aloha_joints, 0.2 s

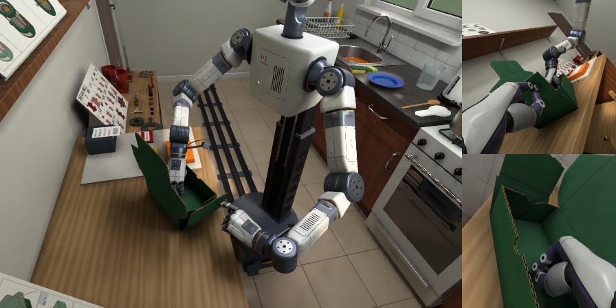R joints 42 27 -65 93 41 -49 11, 551 -8 865, 7 7 -100, 68 73 10, 0, tips 14 48 116, 24 45 124, 4 48 123, -12 51 122, -28 53 109. L joints 22 36 -12 68 118 -84 -92, 528 246 929, 12 -67 -73, -11 72 -68, 0, tips 33 -78 94, 28 -109 122, 5 -40 64, -10 -37 59, -22 -38 54. Torso joints 780. Base. Camera 886 635 1654, -52 -57 -64, -77 64 5
[0.383, 0.633, -0.216, 1.190, 2.065, -1.461, -1.613, 0.00, 0.033, -0.078, 0.094, 0.028, -0.109, 0.122, 0.005, -0.040, 0.064, -0.010, -0.037, 0.059, -0.022, -0.038, 0.054, 0.737, 0.476, -1.126, 1.623, 0.717, -0.854, 0.196, 0.00, 0.014, 0.048, 0.116, 0.024, 0.045, 0.124, 0.004, 0.048, 0.123, -0.012, 0.051, 0.122, -0.028, 0.053, 0.109, 0.780, 0.000, 0.000, 0.000]

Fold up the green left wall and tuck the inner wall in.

[0.514, 0.585, -0.323, 1.147, 2.045, -1.508, -1.578, 0.00, 0.033, -0.078, 0.095, 0.028, -0.112, 0.120, 0.005, -0.040, 0.064, -0.010, -0.037, 0.059, -0.023, -0.037, 0.055, 0.732, 0.477, -1.130, 1.616, 0.722, -0.851, 0.192, 0.00, 0.010, 0.042, 0.118, 0.026, 0.051, 0.126, 0.004, 0.049, 0.125, -0.012, 0.051, 0.122, -0.027, 0.053, 0.109, 0.780, 0.000, 0.000, 0.000]
